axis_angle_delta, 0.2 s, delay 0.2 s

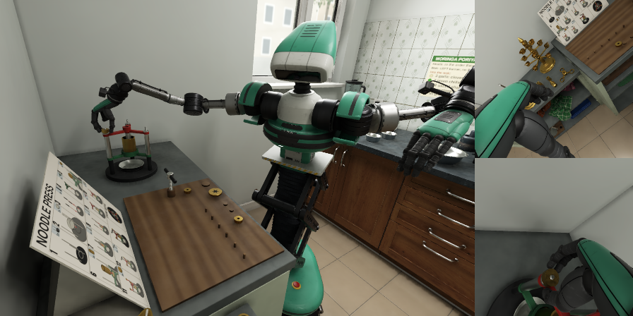R 517 -654 230, -1 0 -100, 42 -91 0, 32, tips 13 24 124, 24 70 125, 7 71 125, -10 42 57, -22 42 52. L 322 411 321, 1 0 -100, -87 50 -1, 96, tips 15 12 123, 21 -106 124, 4 -106 125, -13 -107 122, -28 -104 102. Base. Camera 1003 339 539, -77 -51 -39, -57 82 5

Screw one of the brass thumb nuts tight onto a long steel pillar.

right position: 0.1 0.0 0.2; rotation: 0.01 -0.01 1.00 51.9; gripper: 3.1; thumb: 0.2 0.2 0.0; index: -0.1 -0.1 0.0; middle: 0.0 -0.2 0.0; ring: 0.0 -0.1 0.6; little: 0.1 -0.3 0.7
left position: 0.0 0.0 0.0
base: 0.0 0.0 0.0
